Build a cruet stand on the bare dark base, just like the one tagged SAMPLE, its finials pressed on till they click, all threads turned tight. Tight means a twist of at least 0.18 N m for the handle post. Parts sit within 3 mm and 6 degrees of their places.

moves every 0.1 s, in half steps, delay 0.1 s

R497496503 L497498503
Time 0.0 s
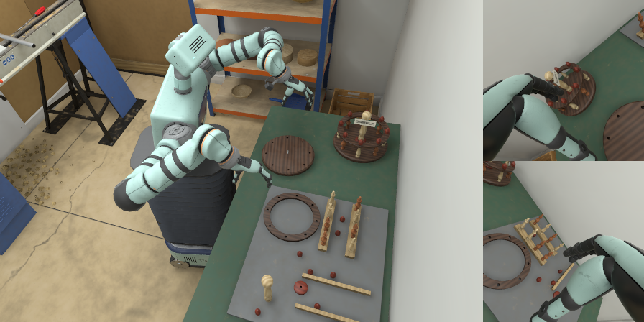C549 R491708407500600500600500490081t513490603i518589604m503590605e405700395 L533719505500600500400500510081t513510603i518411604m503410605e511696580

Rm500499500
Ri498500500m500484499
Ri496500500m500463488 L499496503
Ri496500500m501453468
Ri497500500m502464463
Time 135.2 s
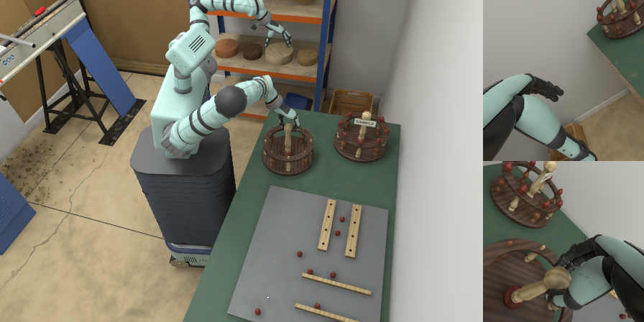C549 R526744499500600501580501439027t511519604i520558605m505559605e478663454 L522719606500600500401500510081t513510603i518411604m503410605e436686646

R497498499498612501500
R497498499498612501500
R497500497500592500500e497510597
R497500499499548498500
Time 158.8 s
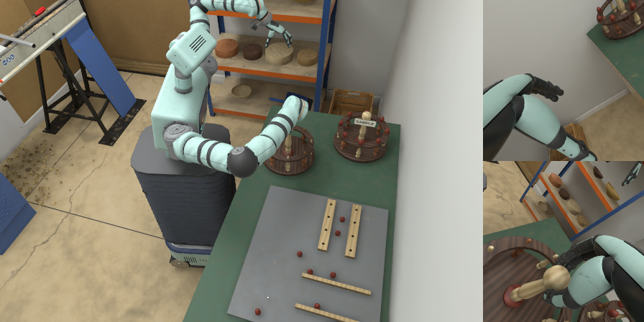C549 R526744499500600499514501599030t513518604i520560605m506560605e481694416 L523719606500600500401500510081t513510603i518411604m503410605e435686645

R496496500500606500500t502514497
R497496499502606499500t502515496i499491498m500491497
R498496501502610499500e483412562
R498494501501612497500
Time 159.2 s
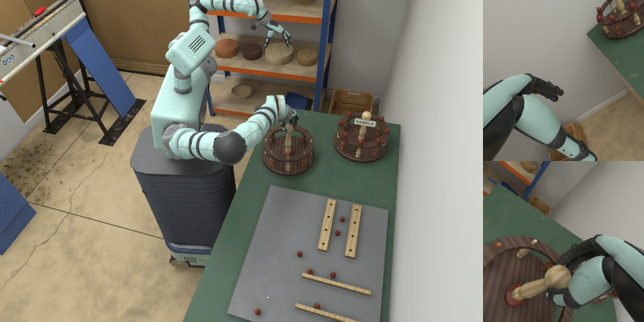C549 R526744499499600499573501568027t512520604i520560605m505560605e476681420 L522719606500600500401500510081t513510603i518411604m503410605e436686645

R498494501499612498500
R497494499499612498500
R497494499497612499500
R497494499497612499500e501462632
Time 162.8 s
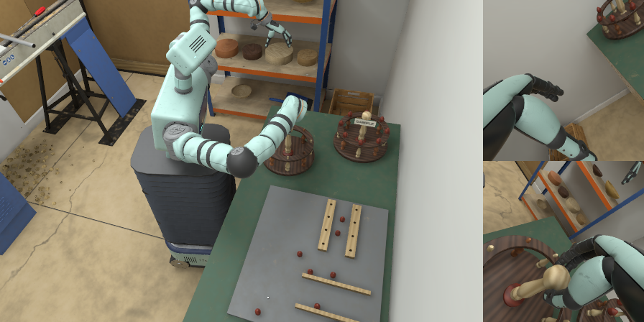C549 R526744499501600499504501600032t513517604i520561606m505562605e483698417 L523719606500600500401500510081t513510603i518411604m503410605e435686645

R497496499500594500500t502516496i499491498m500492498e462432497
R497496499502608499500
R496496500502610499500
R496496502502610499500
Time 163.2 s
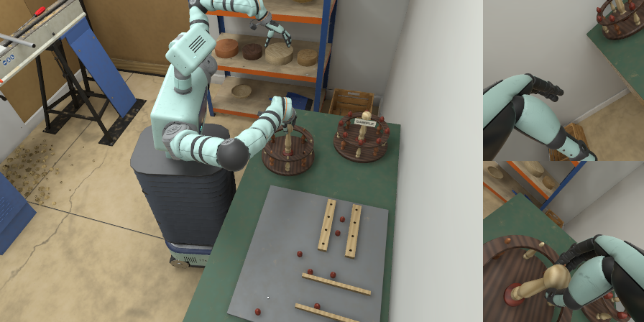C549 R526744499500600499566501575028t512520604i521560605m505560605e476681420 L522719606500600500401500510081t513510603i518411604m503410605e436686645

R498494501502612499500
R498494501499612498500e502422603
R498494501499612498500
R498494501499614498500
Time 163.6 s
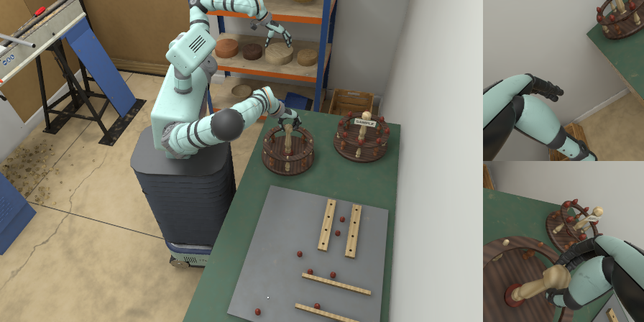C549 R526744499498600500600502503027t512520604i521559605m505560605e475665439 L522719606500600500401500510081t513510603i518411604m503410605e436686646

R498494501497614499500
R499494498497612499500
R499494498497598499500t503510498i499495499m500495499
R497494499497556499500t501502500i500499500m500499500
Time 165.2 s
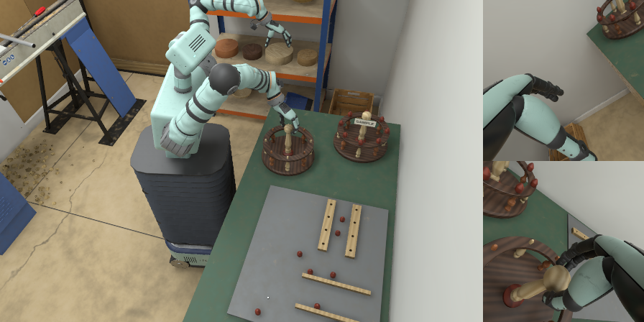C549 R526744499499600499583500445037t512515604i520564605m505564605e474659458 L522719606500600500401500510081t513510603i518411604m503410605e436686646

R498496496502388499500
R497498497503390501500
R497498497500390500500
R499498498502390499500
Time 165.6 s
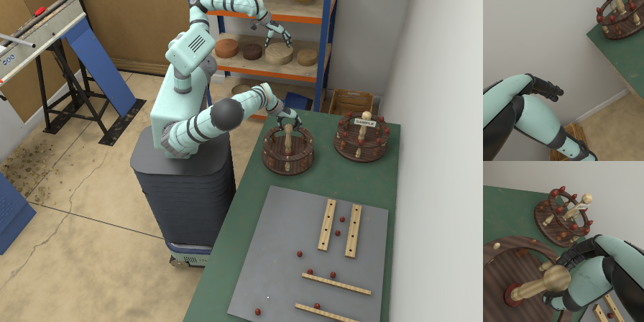C549 R526744499499600498597501525037t512515604i520564605m505564605e476671430 L522719606500600500401500510081t513510603i518411604m503410605e436686646

R499498498503388501500
R498496496503392501500
R499496498502394499500t500503500i500497500m500496500
R499498498503392501500t500505500i500495500m500495500
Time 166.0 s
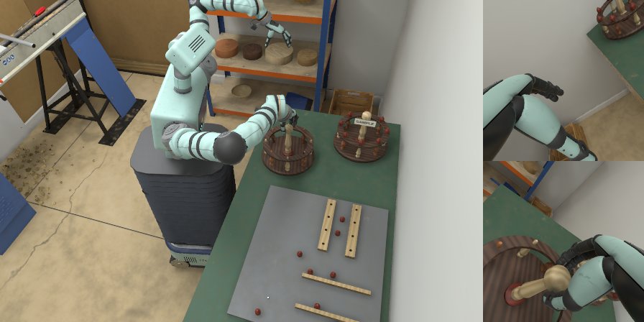C549 R526744499501600498548502588036t512515604i520564605m505564605e478687417 L522719606500600500401500510081t513510603i518411604m503410605e436686646

R500498500503400501500i500495500
R498498501503440501500i500499500m500499500
R496498500503490501500t501506499i500497499m500497499
R493498499501548502500t501513497i499495499m500495498e480470493
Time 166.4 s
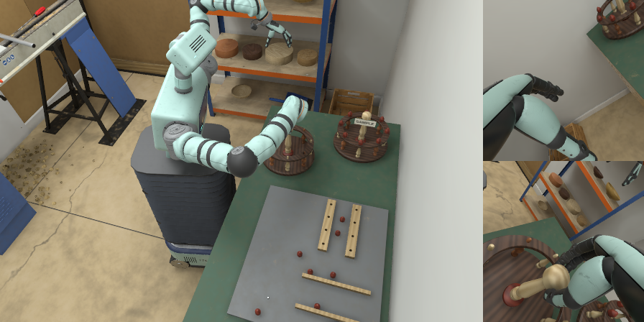C549 R526744499501600500506500600030t512518604i520561605m505561605e483697417 L523719606500600500401500510081t513510603i518411604m503410605e435686645

R495496498500590500500t502515497i499494499m500494498
R496496500500606500500t503516497i499492499m500492498
R496496502502608499500i499491498e469408539
R496496502502608499500
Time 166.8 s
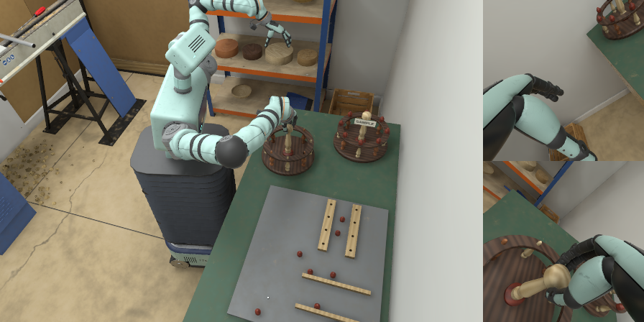C549 R526744499500600499571501571027t511520604i520560605m505560605e476680420 L522719605500600500401500510081t513510603i518411604m503410605e436686645

R496496502500610500500t503513497
R498496501499612498500t503511497i499494499m500494498
R498496501499612498500t503509498i499495499m500495498
R498494501499612498500t503508498i500496499m500496499
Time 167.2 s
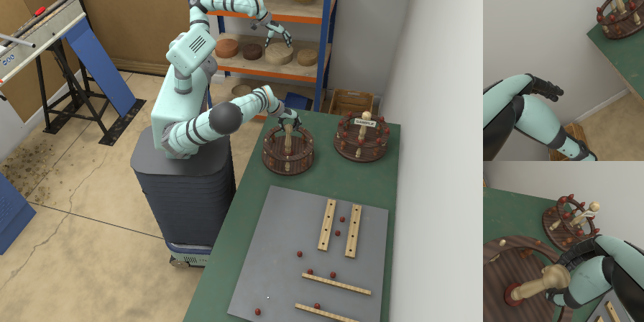C549 R526744499498600500600502506028t511520604i520560605m506560605e474668433 L522719606500600500401500510081t513510603i518411604m503410605e436686645

R498494501498612496500t503509498e502462629
R500496500497612497500t503512497i499494499m499494498
R500496500497604499500t503514497i499493499
R498494501499566498500t504516496m500494498
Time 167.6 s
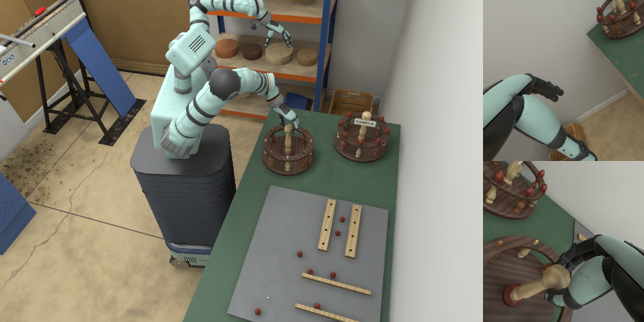C549 R526744499498600500572501431028t512519604i520560605m505559605e474659460 L522719606500600500401500510081t513510603i518411604m503410605e436686645

Rt504515496m500494498
hold
Rt503512497
Rm500495499
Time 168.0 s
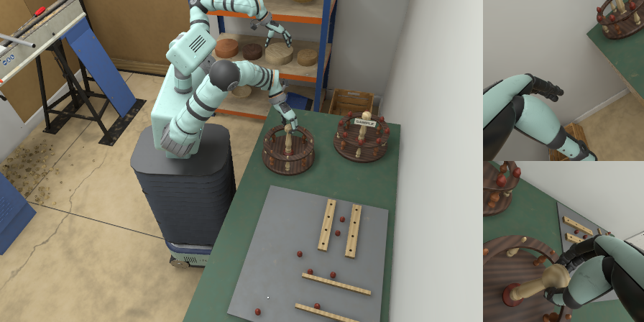C549 R526744499499600500557501418027t513520604i520560605m505559605e473659469 L522719606500600500401500510081t513510603i518411604m503410605e436686645

Rt501509498i499495499m500497499
Rt500503500i500498500m500499500
Rt500499500i500501500m500501500
Rt500499500i500501500m500501500
Rt500499500i500502500m500502500
Rt500498500i500503500m500503500
Rt500497500i500503500m500503500
hold
Rm500502500
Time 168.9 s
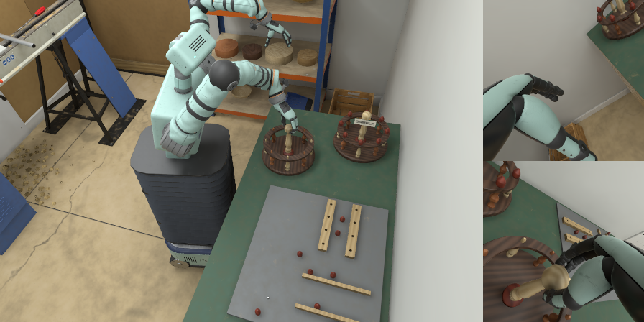C549 R526744499499600500557500418036t513515604i521565606m505563605e473659469 L522719606500600500401500510081t513510603i518411604m503410605e436686645

hold
R497498497500494500500t500499500
R498498496500456500500
R498498496500412500500
R497498497500392500500
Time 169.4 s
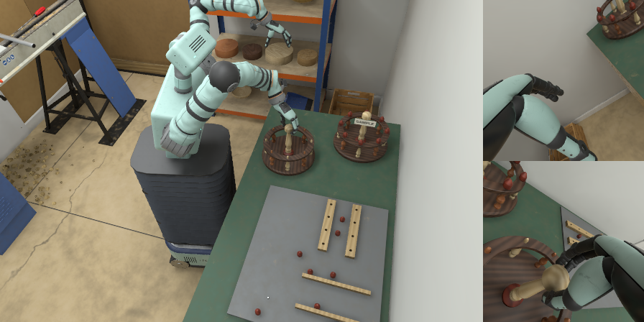C549 R526744499499600500568500427038t513514604i521565606m505565605e474659465 L522719606500600500401500510081t513510603i518411604m503410605e436686645

R497498497502390499500
R497498497502390499500
R497498497500390500500
R497498499501388502500
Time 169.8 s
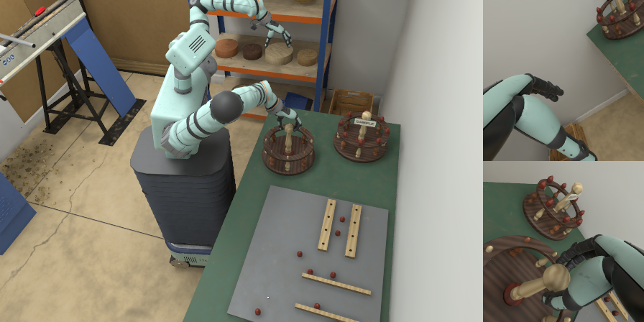C549 R525744499499600499599501511038t513514604i520565606m505565605e476671431 L522719606500600500401500510081t513510603i518411604m503410605e436686645

R499498498503388501500
R498496496502392499500
R498496496502394499500t500502500i500497500m500498500
R499498498503392501500t500505500i500494500m500495500
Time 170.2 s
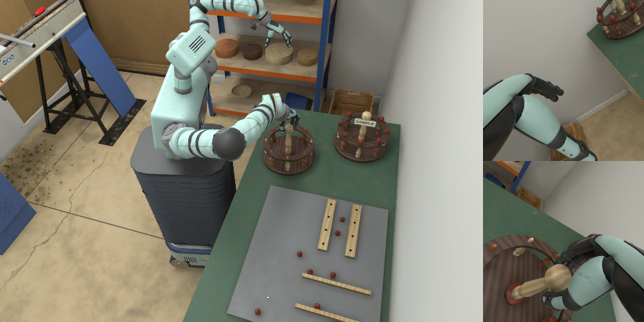C549 R525744499500600498567502574038t513514604i520565606m505565605e476683419 L522719606500600500401500510081t513510603i518411604m503410605e436686645

R500498500503396503500m500499500
R498498501503430503500t500503499i499498499m500499499
R496498500503478501500t500506499i499496499m500497499
R495496498500538500500t501511497i499494498m500494498
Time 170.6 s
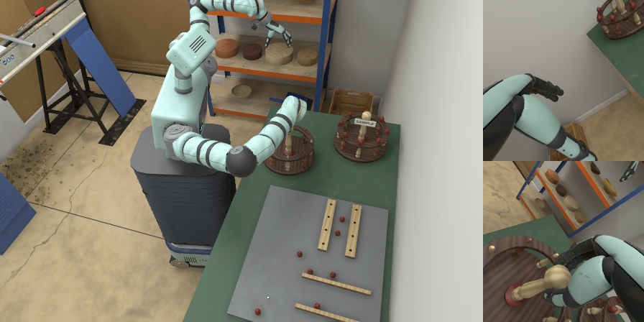C549 R526744499501600500503500600031t513519604i520562605m505563605e483698417 L523719606500600500401500510081t513510603i518411604m503410605e435686645

R495496498500586500500t500505499i499497499m500497499e465442495
R497496499500604500500t501506499i499496499m500496499
R497496499502606499500t501507499i499495499m500495499
R497496499502608499500t502509498i499493499m500494498
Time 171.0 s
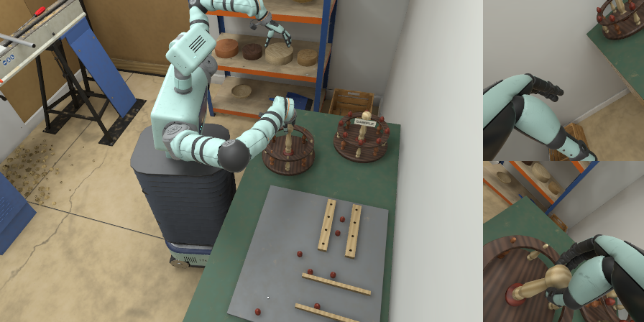C549 R526744499499600499560502580029t512521604i520562605m505562605e476683419 L522719606500600500401500510081t513510603i518411604m503410605e436686645

R497496499500610500500t502511498m500493498
R499494498499612498500i499493499e499420596
R499494498498612496500t501513497i499490498m500491498
R497496497498612496500
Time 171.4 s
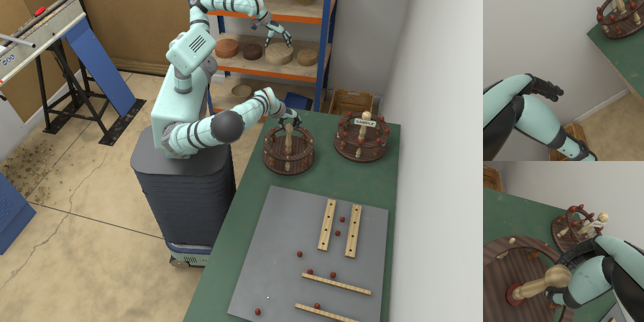C549 R526744499498600500599502510028t513521604i520561605m505562605e475666438 L522719606500600500401500510081t513510603i518411604m503410605e436686646

R497494497499612498500
R498494496497612499500
R497496497497610499500t501512497i499493499m500493498
R497494499499574498500t500505499i500497500m500497500
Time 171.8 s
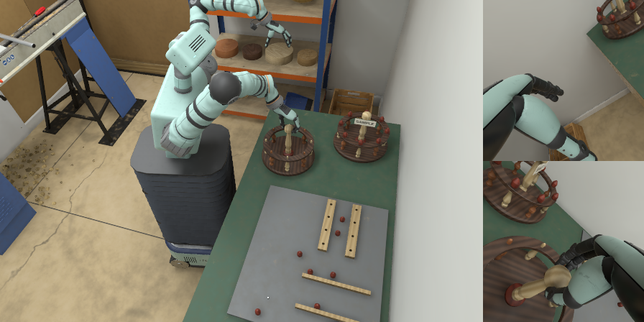C549 R526744499498600500574501433028t513520604i520560605m505561605e474658466 L522719606500600500401500510081t513510603i518411604m503410605e436686646

R497494499499530498500t500500499i500501500m500501500
R497496497t501499500i500501500m500501500
Rt501498500i500502499m500502499
Ri500503500m500502500
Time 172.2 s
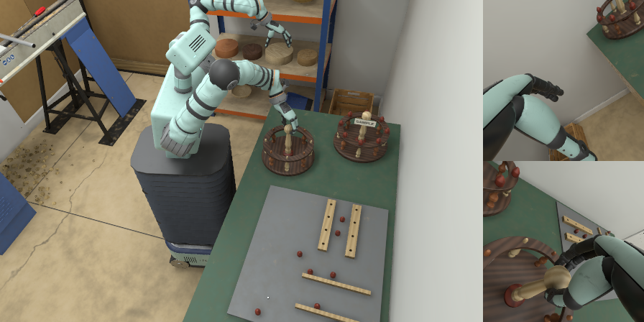C549 R526744499499600500557501418031t513519604i521562605m506563605e473658470 L522719606500600500401500510081t513510603i518411604m503410605e436686646

Rt500498500m500502500
Rt500497500m500501500
R497498497500496500500
R497498497500462500500t500498500
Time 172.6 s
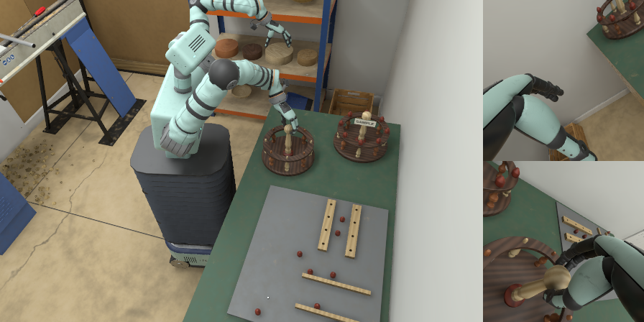C549 R526744499499600500557501418035t513516604i521564605m506564605e473658470 L522719606500600500401500510081t513510603i518411604m503410605e436686646

R498498496500418500500t500498500i499500500
R497498497500396500500
R497496497502390499500
R497496497502390499500
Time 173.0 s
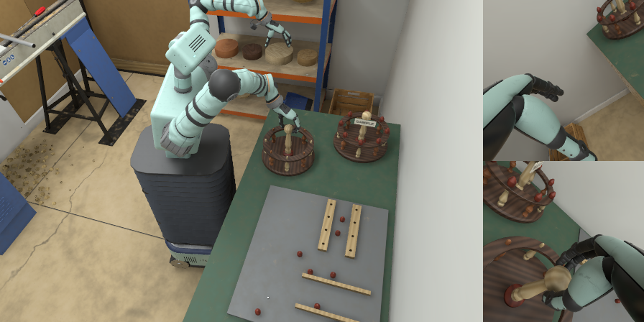C549 R526744499499600499594501465037t513514604i520564605m506565605e475662447 L522719606500600500401500510081t513510603i518411604m503410605e436686646

R499498498502390499500t500501500i500498500m500499500
R499498498500388500500t500505500i500495500m500496500
R498498496500392500500
R498496496504428498500m500496500
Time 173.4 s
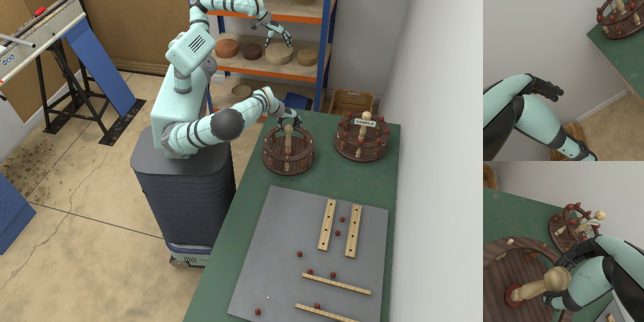C549 R526744499500600498589501546033t513516604i520561605m506562605e475677423 L522719606500600500401500510081t513510603i518411604m503410605e436686646

Rt500503500m500499500
R498496501501530502500t500509498i500496499m500497499
R496498502501582502500t501515497i499492498m499494498e499442564
R496496502500606500500
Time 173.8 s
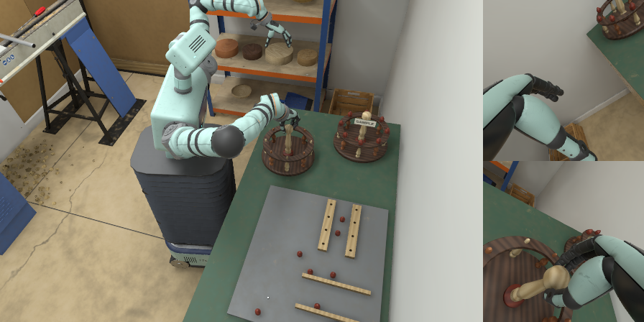C549 R526744499499600499587501549029t512519604i520560605m506561605e475673426 L522719605500600500401500510081t513510603i518411604m503410605e436686645

R498496501499610498500t503515497i499491498m500492498
R500496500499612498500m500492498
R499496498499612498500
R497496499497612499500
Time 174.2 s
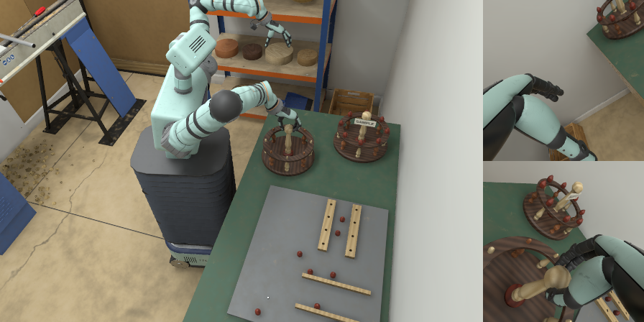C549 R526744499499600500595501469027t512520604i520559605m505560605e474661452 L522719606500600500401500510081t513510603i518411604m503410605e436686645

R497496499497608499500
R496496500499574498500t502513497i499493499m500494499
R496496500499530498500t502512498m500495499
Rt503510498i499493499
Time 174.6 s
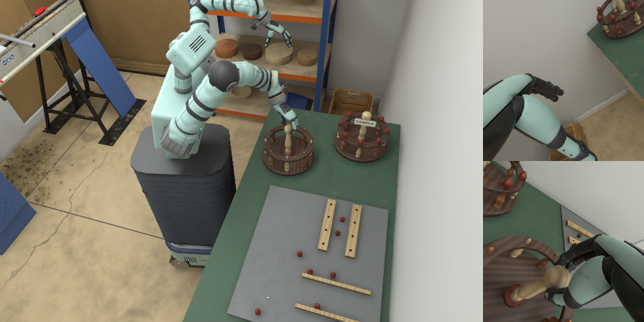C549 R526744499499600500559501419027t512520604i520559605m505560605e473658469 L523719606500600500401500510081t513510603i518411604m503410605e436686645

Rt503507499i499495499m500496499
R497496499t502505499i499496499m500498499
Rt501503499i499497499
Rt501502499i499497499m500499499
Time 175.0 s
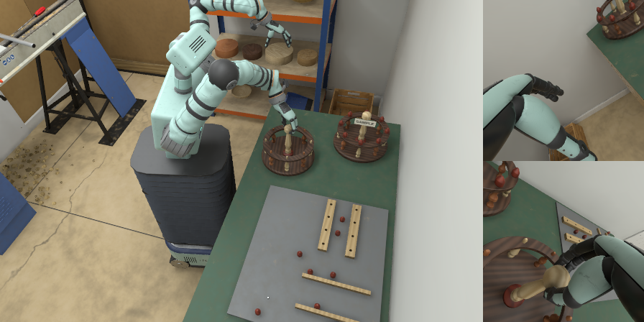C549 R526744499499600500557500418029t513519604i520560605m505561605e473658470 L522719606500600500401500510081t513510603i518411604m503410605e436686645

R497498499t501504499m500498499
Rt501508499i499494499m500496499
Rt502513497i499492498m500494498
Rm500493498
Rt502513497i499491498
Rt501508498i499495499m500496499
Rt500501500i500499500m500499500
Rt500499500i500501500m500501500
Rt500498500i500502500m500502500
Rt500498500i500502500m500502500
Rt500497500i500503500m500503500
hold
Rt500498500
Rt500498500
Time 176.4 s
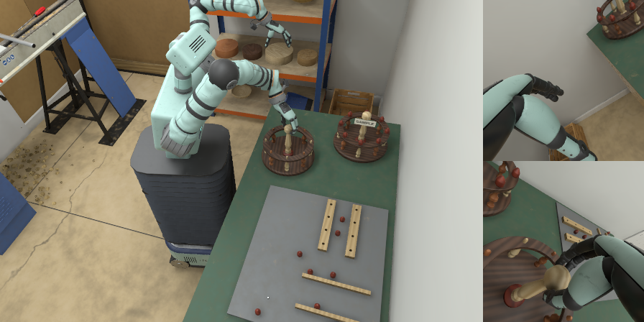C549 R526744499500600500557500418036t513516604i520564605m505565605e473658470 L522719606500600500401500510081t513510603i518411604m503410605e436686645

hold
R499498498500482500500
R499498498500440500500
R497498497501406502500
R496498495501392502500
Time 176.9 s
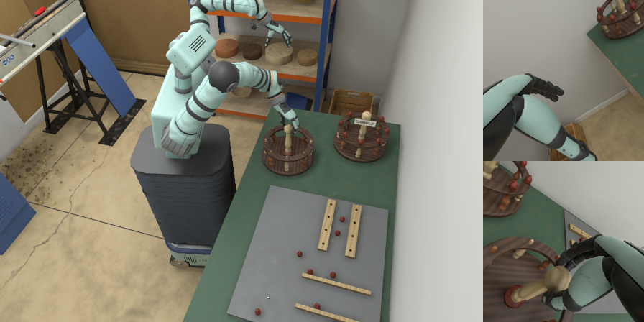C549 R526745499499600499579500438038t512514604i520564605m505565605e474659458 L522719606500600500401500510081t513510603i518411604m503410605e436686645

R498498494502388499500
R497498497502388499500
R497498499502390499500e501566384
R499498498502392499500
